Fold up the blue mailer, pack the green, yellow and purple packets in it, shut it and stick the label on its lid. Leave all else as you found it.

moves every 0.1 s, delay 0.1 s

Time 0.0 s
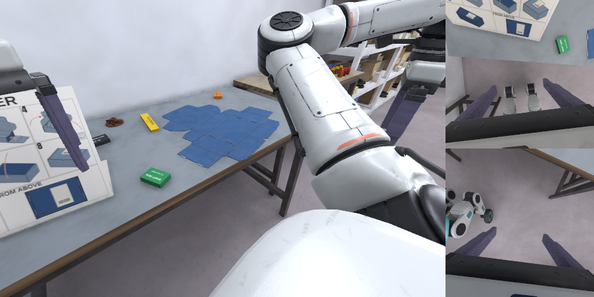C534 R599557351500600500563500578128e526506344 L434545297500600500562500578128e422490224 E448534

hold
R500498500 L500498500
R500492500e500492500 L500492500e500492500
R500484500e500484500 L500484500e500483500
R500478500e500479500 L500478500e500479500
R500474500e501477499 L500474500e501478501
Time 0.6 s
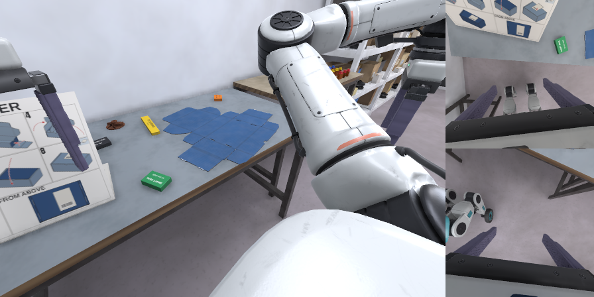C534 R599556351500600500563500578128e526506344 L434545297500600500562500578128e422490224 E448534

R500475500e501477499 L500475500e501478501
R500478500e500479500 L500478500e501479500
R500481500e500480500 L500481500e500480500
R500482500e500480500 L500482500e499480500
R500481500e500480500 L500480500e499480500
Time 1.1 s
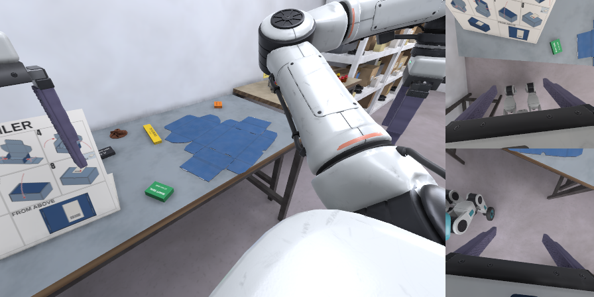C534 R599555351500600500563500578128e527506344 L434544297500600500562500578128e422490224 E448534

R500480500e500480500 L500480500e500480500
R500484500e499482501 L500485500e499481499
R500492500e499488501 L500492500e498487499
hold
hold
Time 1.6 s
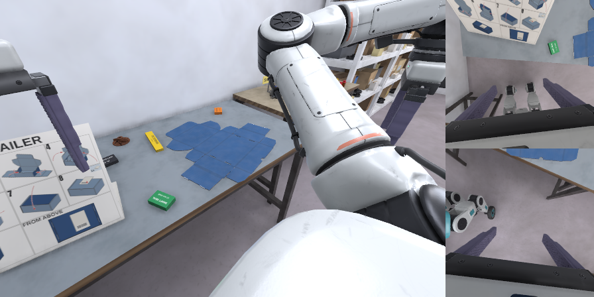C534 R599557351500600500563500578128e526507344 L434546297500600500562500578128e422490224 E448534

hold
hold
hold
B500500498
L500500500 B500500493
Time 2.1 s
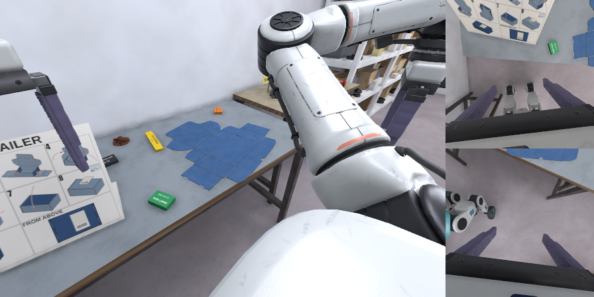C534 R599557351500600500563500578128e526506344 L434545297500600500562500578128e422490224 E448534

B501500487
B502500480
B502500474
R501500500 B502500467
R501500499 L501500500 B502500461
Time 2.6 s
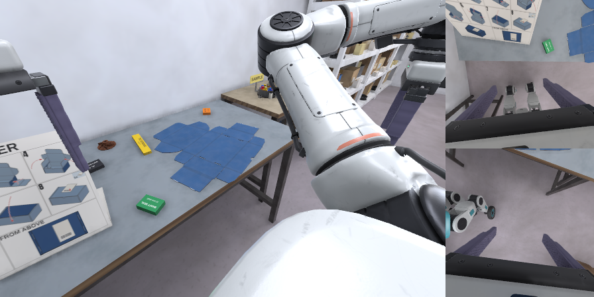C534 R599557351500600500563500578128e527506344 L434545297500600500562500578128e422490224 E448534

L501500501 B503500456
B504500450
R500500500 B504500445
R501500500 B504500440
L501499500 B504499436
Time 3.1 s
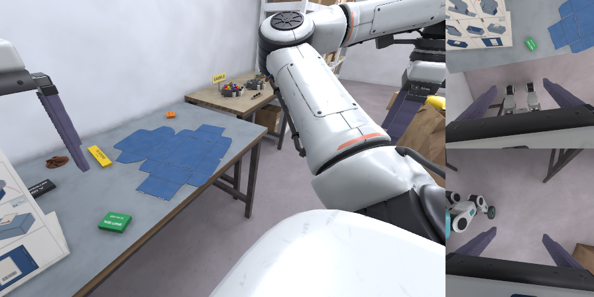C534 R600557350500600500563500578128e527506344 L434545297500600500562500578128e422490224 E448534

B504499432
B505500429
B505500425
R500500499 B505500423
B505499421
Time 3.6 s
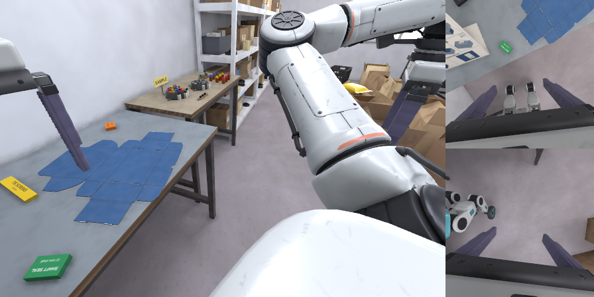C534 R600557350500600500563500578128e527506344 L434545297500600500562500578128e422490224 E448534

B505499419
B505500418
B506500418
L500500500 B506500418
B505499419
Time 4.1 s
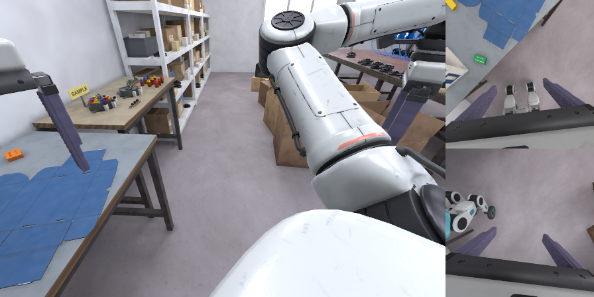C534 R600557350500600500563500578128e527506344 L434545297500600500562500578128e422490224 E448534

B505499420
B505500422
B505500424
B505500426
B505500429
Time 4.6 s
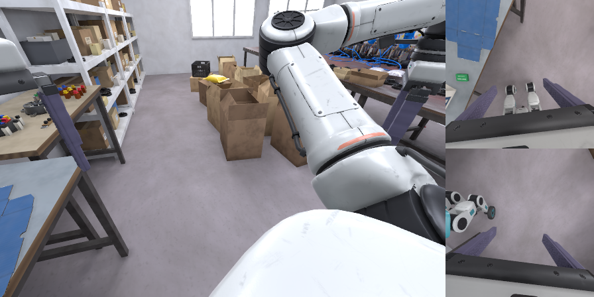C534 R600557350500600500563500578128e527506344 L434545297500600500562500578128e422490224 E448534

B504500434
B504499438
R500499500 L500500499 B504499442
B504500447
R499500500 B503500452
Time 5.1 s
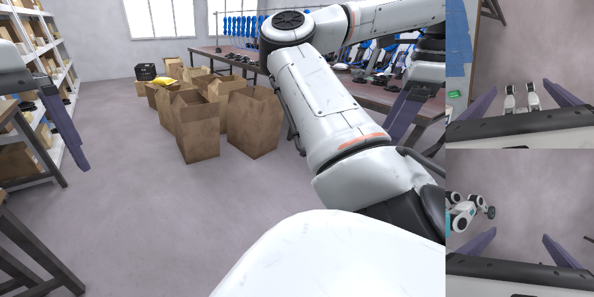C534 R600557350500600500563500578128e527506344 L434545297500600500562500578128e422490224 E448534

B503500458
B502500464
L499500500 B502500469
B502500475
B501500482
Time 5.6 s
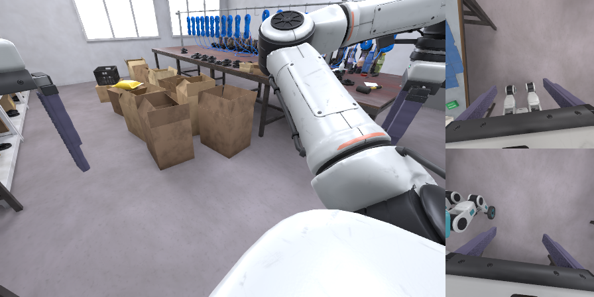C534 R600557350500600500563500578128e527506344 L434545297500600500562500578128e422490224 E448534

R499500501 L499500499 B500500489
R499500501
L500500500
hold
hold
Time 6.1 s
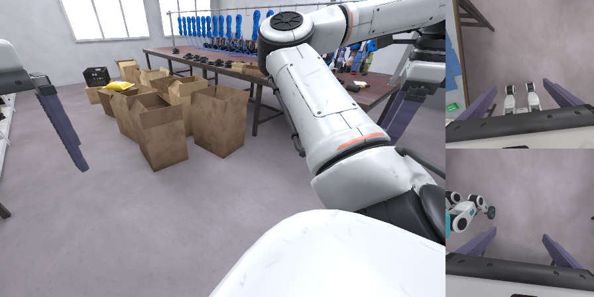C534 R599557351500600500563500578128e526506344 L434545297500600500562500578128e422490224 E448534

hold
B501500500
B506500500
B512500500
B520500501
B526500501
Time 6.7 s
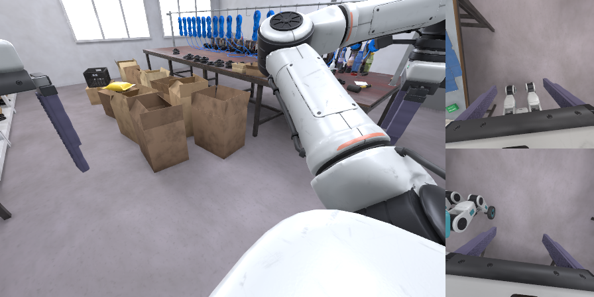C534 R599557351500600500563500578128e525506345 L434545297500600500562500578128e421490225 E448534

B533500501
B539500501
B544500501
B549500501
B554500501
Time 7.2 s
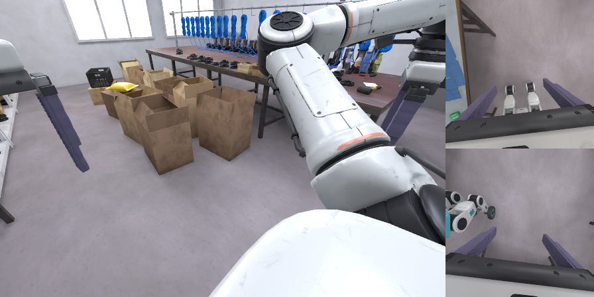C534 R599557351500600500563500578128e524506346 L434545297500600500562500578128e419490225 E448534

B558500501
B561500501
B564500502
B567500502
B569500502
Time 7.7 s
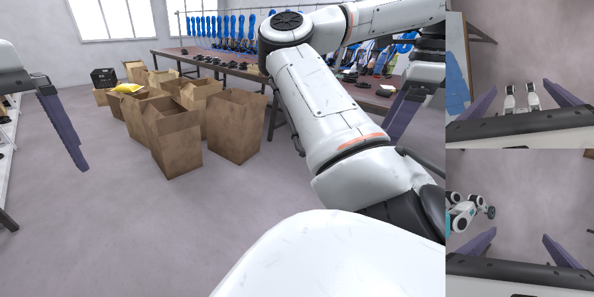C534 R599557351500600500563500578128e523506347 L434545297500600500562500578128e419490226 E448534

B570500501
B570500501
B570500502
B569501502
B567501502
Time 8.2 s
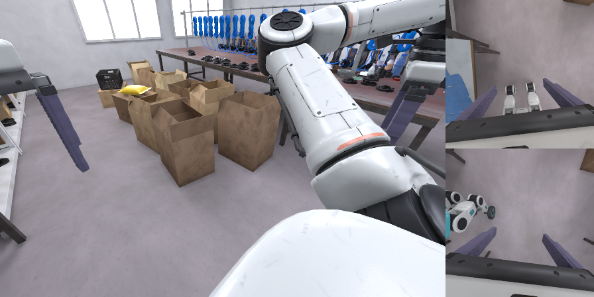C534 R599557351500600500563500578128e523506347 L434545297500600500562500578128e419490226 E448534

B565500501
B562499501
B559500501
B555500502
B550500502
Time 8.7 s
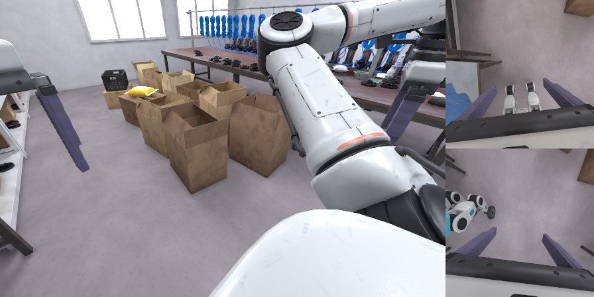C534 R599557351500600500563500578128e524506346 L434545297500600500562500578128e420490225 E448534

B544500501
B539500500
B534500501
B528500501
B521500501
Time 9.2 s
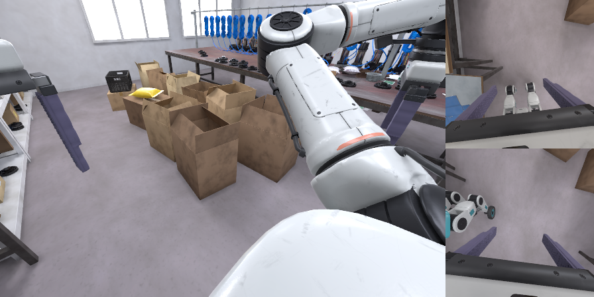C534 R599557351500600500563500578128e525506345 L434545297501600500562500578128e421490224 E448534

B514500500
B507500500
hold
hold
hold
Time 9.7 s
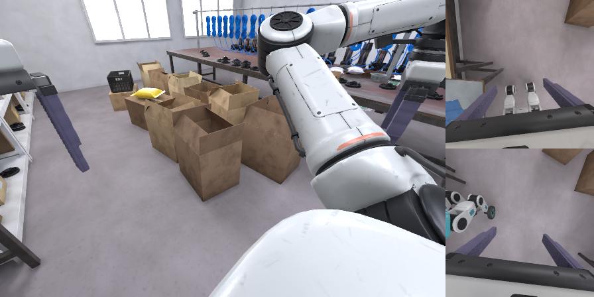C534 R599557351500600500563500578128e526507344 L434545297500600500562500578128e422490224 E448534

B501500503
B501500509
B501500516
B501500523
R499500500 B502500530
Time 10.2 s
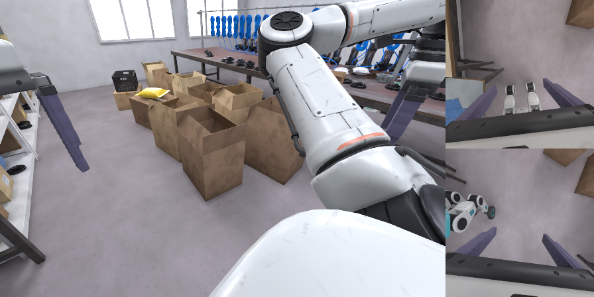C534 R599557351500600500563500578128e525506345 L434545297500600500562500578128e422490223 E448534

B502500535
L499500499 B502500541
R500500500 B502500547
B502500552
B502500557
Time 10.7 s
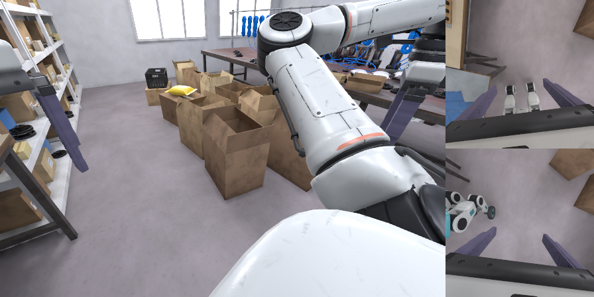C534 R599557351500600500563500578128e523507345 L434545296500600500562500578128e421490221 E448534

B502500561
R499499500 B503500566
B503500570
L499501500 B503501573
R500500500 B503501575
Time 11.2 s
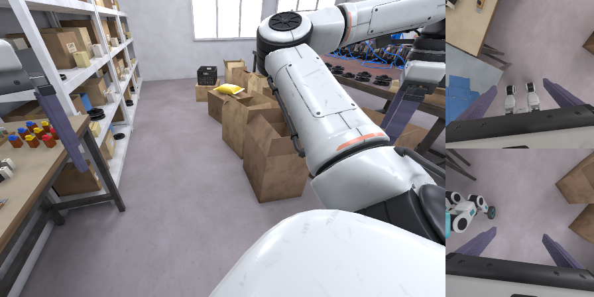C534 R599557351500600500563500578128e522507345 L434545296500600500562500578128e421490220 E448534

R500500500 B503500578
B503500580
B504500581
B504500582
B503500582
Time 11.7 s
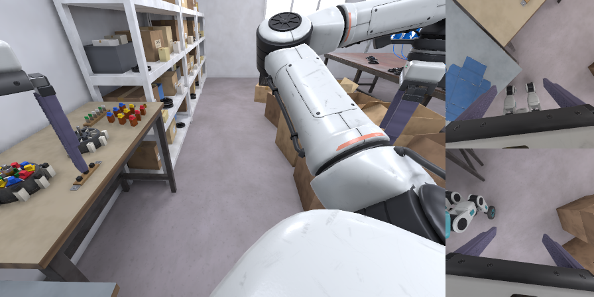C534 R599557351500600500563500578128e522507345 L434546296500600500562500578128e421490220 E448534

B503500582
L500499499 B504500581
B504501580
L500500500 B503501578
B503500575
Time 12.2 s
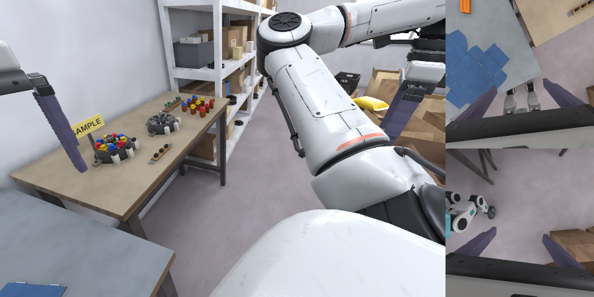C534 R599557351500600500563500578128e522507345 L434545296501600500562500578128e421490220 E448534

B503500572
B503500569
B502500565
B502500561
B503500556
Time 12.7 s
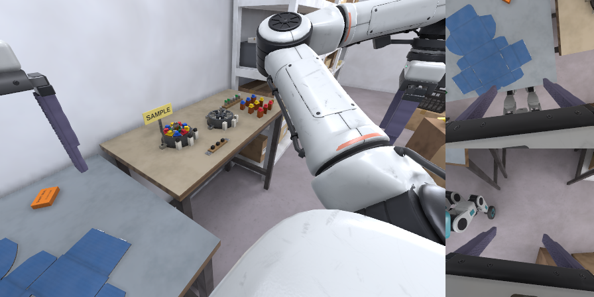C534 R599557351500600500563500578128e523507345 L434545296501600500562500578128e421490221 E448534

B503500551
R500500500 L500500501 B502500545
R501500499 B501500540
B501500534
B501500528
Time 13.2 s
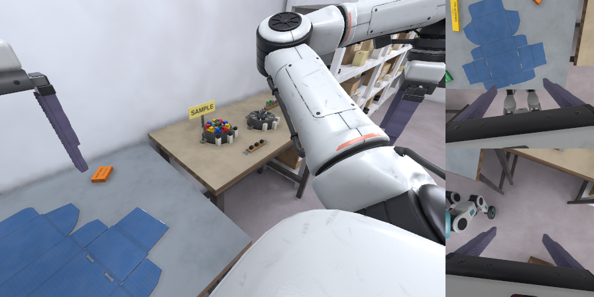C534 R599557351500600500563500578128e524507345 L434545296500600500562500578128e422490222 E448534

B501500522
R501500500 B501500515
L501500501 B501500508
R501500500
hold
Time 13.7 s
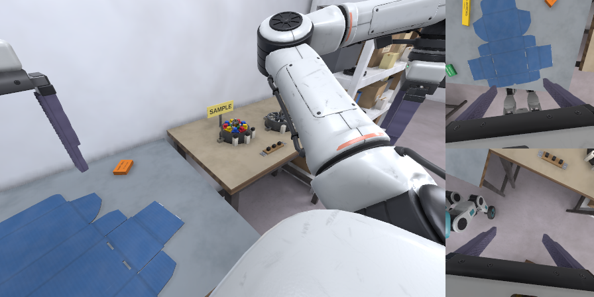C534 R599557351500600500563500578128e526507344 L434545297500600500562500578128e422490224 E448534

hold
hold
hold
E505501
E525504
E556508
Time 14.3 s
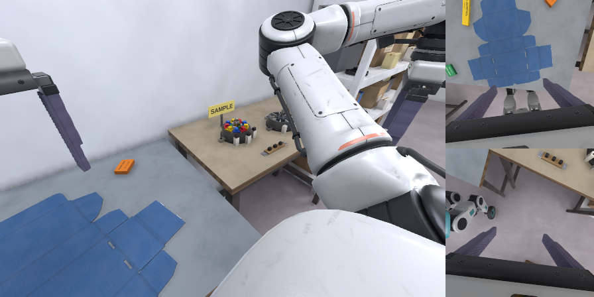C534 R603557348500600500565500576128e530506344 L436545299500600500565500576128e422490226 E450535

E589513
E615517
E628519
E626519
E609516
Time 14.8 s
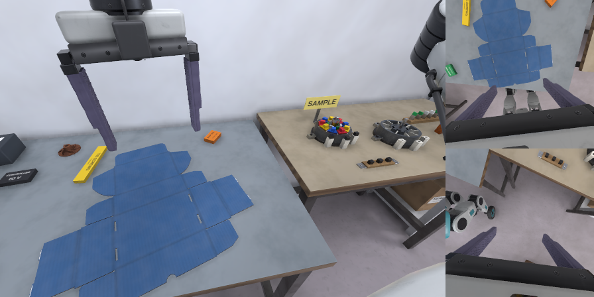C539 R650555271500600500596500527128e587505308 L485544324500600500596500527128e432489272 E484540

E579512
hold
hold
hold
hold
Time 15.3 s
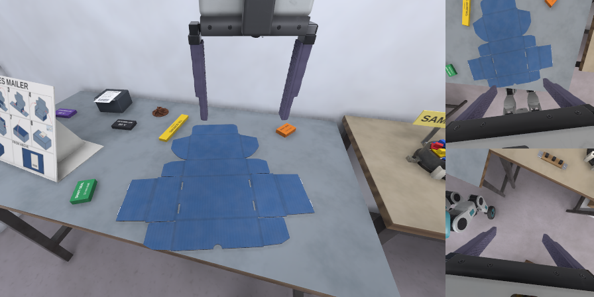C542 R655554229500600500600500500128e605504282 L510543325500600500600500500128e445488289 E500542

hold
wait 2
R496496493496497502460e497495500 L498497514506504499460
R491491485491494505460e494491499 L497493530513508498460
R486486480487491508460e495496501 L494488542519512497460
R482481475483489511460e498504504 L492483551523516498500
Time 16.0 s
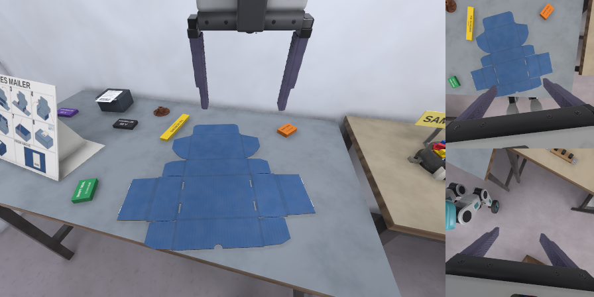C542 R651551223493599488599508508092e603502282 L509540337504598517599498488124e442487288 E500542

R478472472480489513460 L490475557527519500460
R475465471479489516460 L488469559530521502460
R472458474478490518460 L487463555531522505460e476494493
R470451478478493519460 L488459549530522508460e478493491
R467446485479496520460 L488457542530521511460
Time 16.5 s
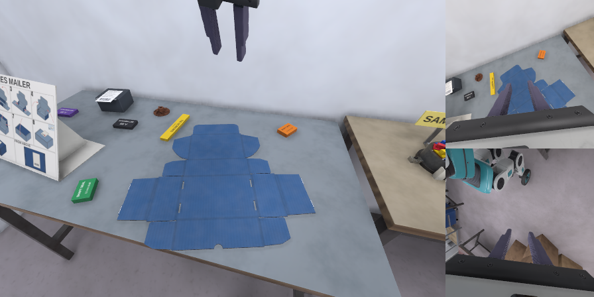C542 R637530209471580448589543516026e602506286 L502522367515577562586521454024e430484285 E500542

R465442493479498521474 L489456536529521513476
R463440503480501520500 L490456530528521515500
R462440512482504519500 L492458524528520517500e479499492
R461443520483507518500 L494460517527519518500e480498491
R461447527485510517500e497514507 L496461511526518519500
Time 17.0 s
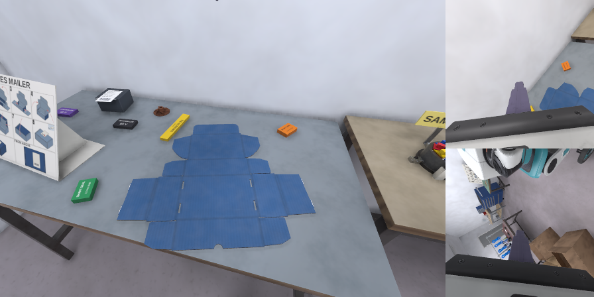C542 R616497212445541427566574493000e598512290 L498499382527542586551570450000e419484282 E500542

R460453535487512514500 L498465506526518521500
R460459542488513512500 L500469501526518522500
R460465547490514510500 L502473496525517522500
R461472551491516507500e502522504 L504478492524516523500
R461480554492516505500e518535498 L506483488524516523500
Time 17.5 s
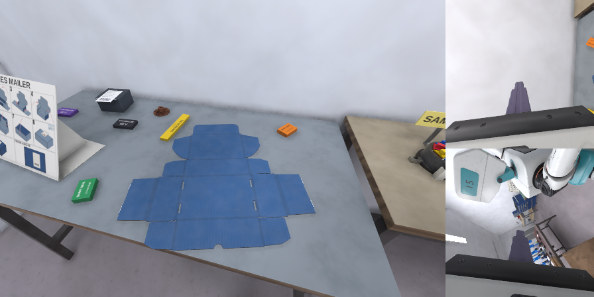C542 R594475236423513438544581462000e596520294 L498482382546514588502599483000e408485278 E500542

R462487557494517503500e522539493 L508488485524516524500
R463494559495517501500e521531490 L509495482524517524500
R464501560496517499500e515525492 L509501479523517524500e492500494
R464508560497516496500e513521492 L509506475523516524500e495486480
R466515559498516494500e517519487 L509513473523517525500e503477474
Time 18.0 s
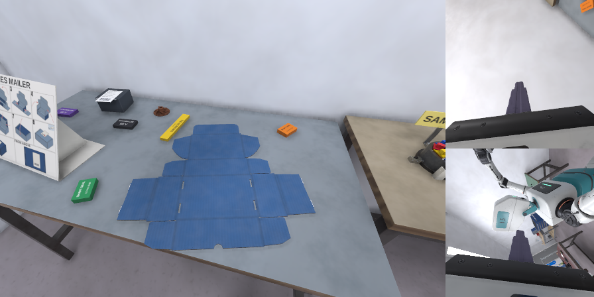C542 R574473269408509462530577444000e605535290 L503480371568503573460585535000e402483271 E500542

R469522557499515493500e522518482 L510519469522518525500e503482478
R470529556499515491500e525513478 L508526469521518524500e498492486
R471534555500514489500e525507477 L506531468522518524500e491502494
R473539552502512488500e522501477 L504537465521519524500e487508498
R476545548502511486500e515500484 L501543464520521524500e485513501
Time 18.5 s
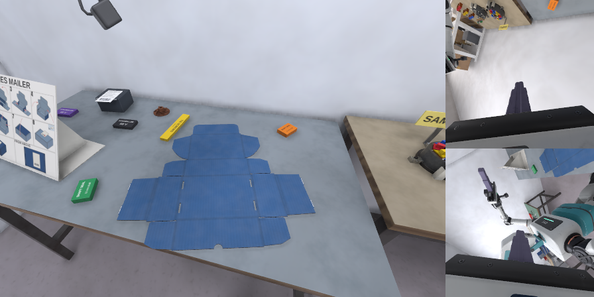C542 R557490300404526486529572437000e617541280 L506495353587513548451537579000e398481265 E500542

R479550544502510485500e509499490 L498548464520522524500e485515503
R481554541503508483500e504501496 L494553463519522524500e485516503
R484557537504506482500e498503502 L490556462519523523500e485517504
R486560531505504481500e500502500 L485559463518524523500e486518505
R489563527505502480500e501501499 L481562463517525523500e488518505
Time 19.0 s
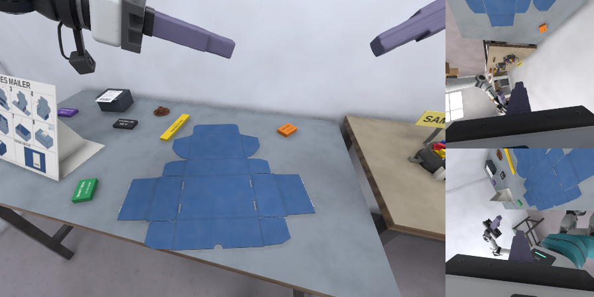C542 R547521322417556500543564437000e618542278 L502525332589540519485486598000e389491266 E500542

R493565522506500479500 L476565464516526523500e489518505
R495566518506498478500 L471565466515527523500e490518505
R497568513506496478500 L465566468513527522500e491519505
R499568507506493478500e498506502 L461566470513528522500e493516505
R502568501506490477500e500503500 L457564474512528523500e493517506
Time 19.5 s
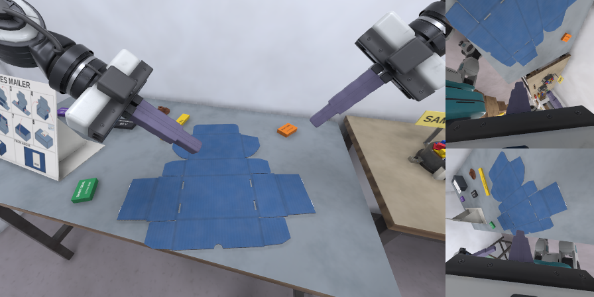C542 R545558331447585504571547447000e616546280 L484562313568573494545465582000e382501268 E500542

R505567496506488477500e498507500 L453563478512528523500e495516506
R506566490505485479500e497512500 L450562483511529523500e497516507
R507564484504483480500 L448559488511528523500e498516508
R507559479503481482500 L450554495511527521500e499515508
R507553475502480484500 L455549500511526520500e500517509
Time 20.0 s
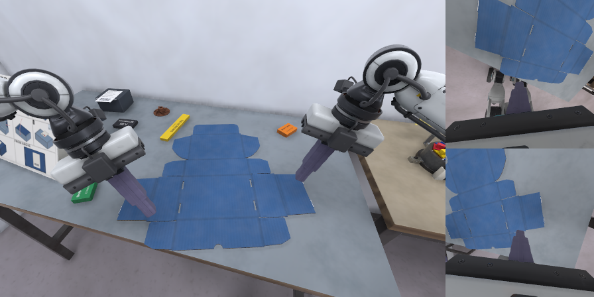C542 R548595324483599502596516476000e615552279 L457596305526596487591480536000e380512272 E500542

R507544474501483488500 L464541505511522517500e502514509
R506534476500486491500 L473532508510517514500e502511508
R504523480500489494500 L481523507508513510500e501512506
R502516485500492496500 L488516507506509507500e501509505
R502508492499496498500 L494508504503505504500
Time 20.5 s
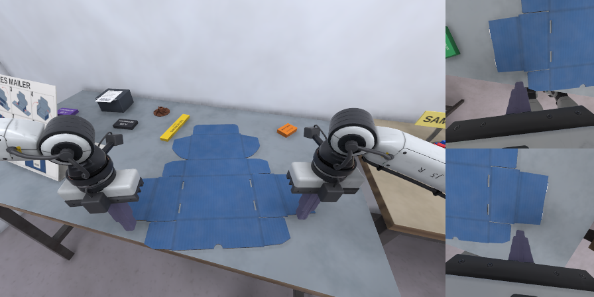C542 R551612312500600501600500502000e616557276 L443612308501600499600499504000e380519275 E500542

R501502498
hold
R500500500500500500500
R500501500 L501502500
R497510500 L504511500
R495520501 L507519500
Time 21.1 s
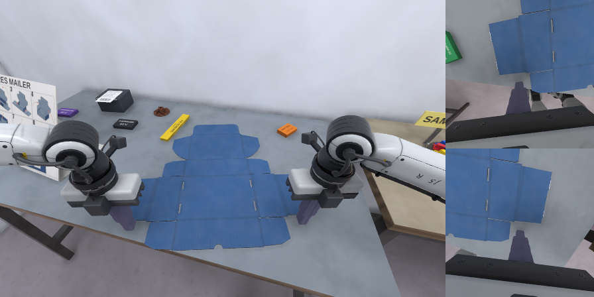C542 R551614312500600500600500503000e616558276 L443614309500600500600500503000e381520277 E500542

R495521501 L507520500
R495516500 L506516500
R492509499 L507509501
R490505499 L509505501500499499500
R489505499 L510505500
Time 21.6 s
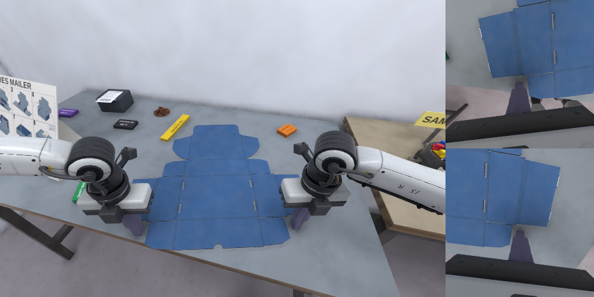C541 R549621313501600500600499503000e613562278 L445621309498600500600502503000e384522282 E500542

hold
hold
hold
R493503499 L507503500
R492501499 L508501500
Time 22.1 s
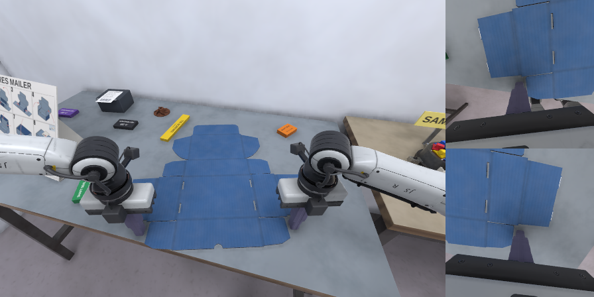C541 R548621313502600500600498503000e613562279 L446621309498600500600502504000e385522282 E500542

R492500499 L507500500
R493498499 L506498500
R496495499 L504494500
R495491499 L504490500
R494488499500499502500 L505488501501501498500
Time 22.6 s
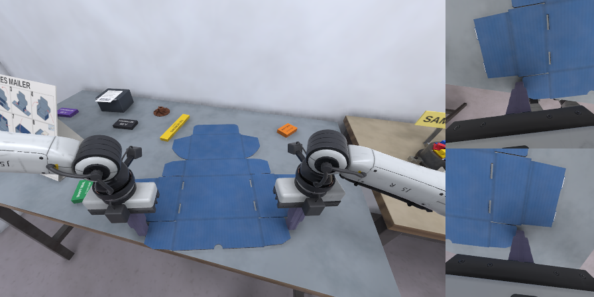C542 R546619312501600500600499503000e612561279 L448619308499600500600501504000e386521282 E500542

R493486500500499504500 L507486501501501496500e498493495
R490484500500500507500 L509484501500500493500
R486484500500500511500 L513484501500500489500
R476485499500500517500 L523486501501500483500
R466488499499500522500 L534488501501500478500
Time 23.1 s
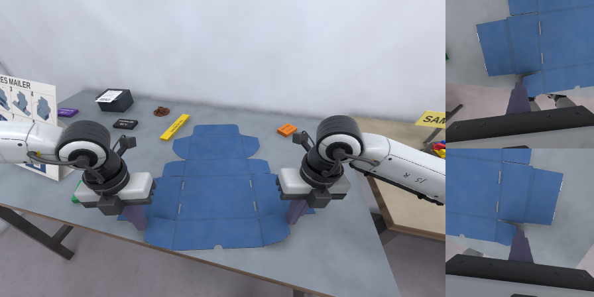C541 R542611312491600500600509503000e615559278 L451611309509600500600491503000e380520276 E500542

R455494498499499525500 L545493502501500475500
R457498500499500523500 L544499503501500477500
R460501499499500522500 L540501502501500478500e496515498
R465508499500500519500 L535507501501500481500
R473516499500500513500 L527516501501500487500
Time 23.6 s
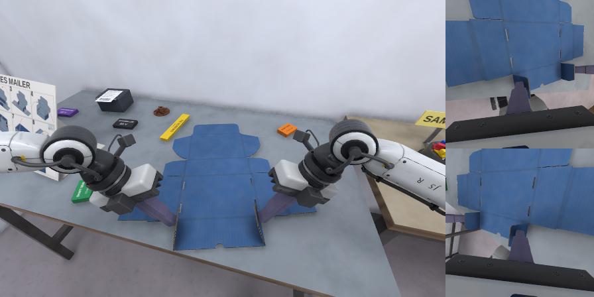C542 R521609311451587498587549503000e615567272 L473609310549587501587451503000e378529275 E500542

R481521499500500507500 L519521501500500492500
R490518499500501503500 L510517501
R497511500 L503510500
L500505500
R501500500 L499501500
